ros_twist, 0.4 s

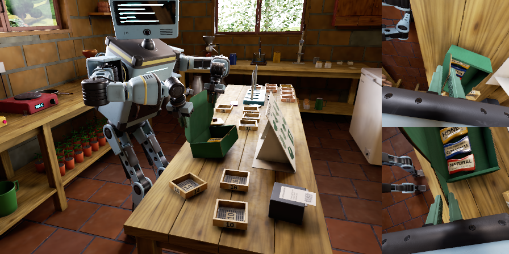R 456 -158 952, -5 37 -93, 99 15 1, 13. L 402 173 952, 6 -37 -93, 99 17 0, 13. Base. Camera 1175 -1102 1406, -55 75 -37, 81 58 -2

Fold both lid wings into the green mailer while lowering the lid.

right_twist: {linear: {x: 0.049, y: 0.009, z: -0.007}, angular: {x: -0.05, y: 0.28, z: -0.02}}
right_gripper: {position: 0.013}
left_twist: {linear: {x: 0.054, y: 0.006, z: -0.006}, angular: {x: -0.04, y: 0.26, z: 0.00}}
left_gripper: {position: 0.013}
cmd_vel: {linear: {x: 0.000, y: 0.000}, angular: {z: 0.000}}
